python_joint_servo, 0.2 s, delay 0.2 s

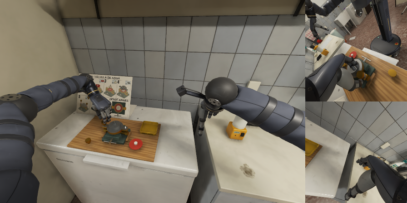R joints 92 17 -75 98 -123 97 -106, 560 5 222, 0 0 -100, 100 0 0, 96, tips 15 -12 123, 21 106 124, 4 106 125, -13 107 122, -28 104 102. L joints 104 63 -115 53 137 -99 -113, 496 491 131, 0 0 -100, 21 98 0, 36, tips 15 -21 124, 24 -71 126, 6 -72 125, -10 -40 66, -21 -39 60. Torso joints 670. Base. Camera 132 36 554, 78 35 -52, 40 -92 0
right.servo_j([1.599, 0.295, -1.307, 1.702, -2.149, 1.693, -1.851])
right.gripper.move(0.096)
right.move_thumb(0.015, -0.012, 0.123)
right.move_index(0.021, 0.106, 0.124)
right.move_middle(0.004, 0.106, 0.125)
right.move_ring(-0.013, 0.107, 0.122)
right.move_little(-0.028, 0.104, 0.102)
left.servo_j([1.822, 1.097, -2.010, 0.932, 2.387, -1.730, -1.964])
left.gripper.move(0.036)
left.move_thumb(0.015, -0.021, 0.124)
left.move_index(0.024, -0.071, 0.126)
left.move_middle(0.006, -0.072, 0.125)
left.move_ring(-0.010, -0.040, 0.066)
left.move_little(-0.021, -0.039, 0.060)
torso.move(0.670)
base.move(0.000, 0.000, 0.000)

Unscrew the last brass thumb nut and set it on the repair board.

left.servo_j([1.781, 1.100, -2.002, 0.936, 2.387, -1.699, -1.983])
left.gripper.move(0.022)
left.move_thumb(0.015, -0.027, 0.124)
left.move_index(0.024, -0.062, 0.126)
left.move_middle(0.006, -0.065, 0.125)
